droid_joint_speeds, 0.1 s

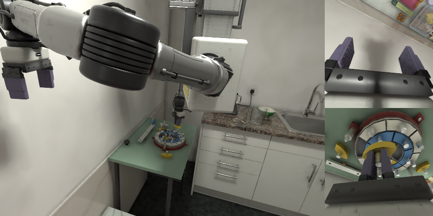R joints -30 89 -55 120 11 -31 48, 71 -474 959, 0 -1 -100, -54 84 -1, 13. L joints 114 57 -101 95 103 -98 38, 525 358 1427, 0 0 -100, 0 100 0, 94. Torso joints 604. Base. Camera 183 814 1572, 1 -93 -36, -100 -3 6

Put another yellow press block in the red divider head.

[0.15, -0.47, 0.07, -0.25, 0.25, -0.17, -0.13, 1.00, 0.00, 0.00, 0.00, 0.01, 0.00, 0.01, 0.01, 0.00, 0.001, 0.000, 0.000, 0.00]
